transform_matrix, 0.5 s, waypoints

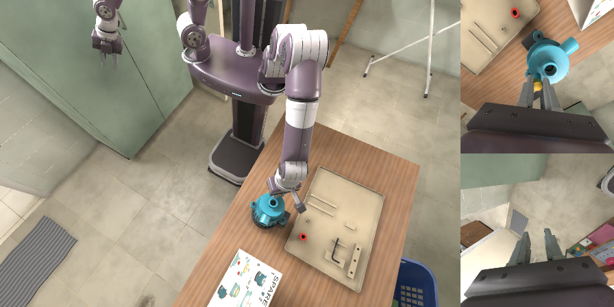R 327 -429 420, 31 -29 -91, -54 73 -42, 30. L 431 396 271, 1 0 -100, 65 -76 0, 18. Base. Camera 684 369 1004, -37 -25 -89, -50 87 -3
right matrix: -0.780 -0.542 0.312 0.327 -0.622 0.728 -0.289 -0.429 -0.071 -0.419 -0.905 0.420; gripper: 0.030
left matrix: 0.762 0.648 0.007 0.431 0.648 -0.762 0.004 0.396 0.007 0.002 -1.000 0.271; gripper: 0.018
base: 0.000 0.000 0.000

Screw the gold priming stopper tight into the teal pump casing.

right matrix: -0.780 -0.542 0.313 0.327 -0.622 0.728 -0.289 -0.429 -0.071 -0.420 -0.905 0.420
left matrix: 0.691 0.723 0.013 0.431 0.723 -0.691 0.003 0.396 0.011 0.007 -1.000 0.271; gripper: 0.033
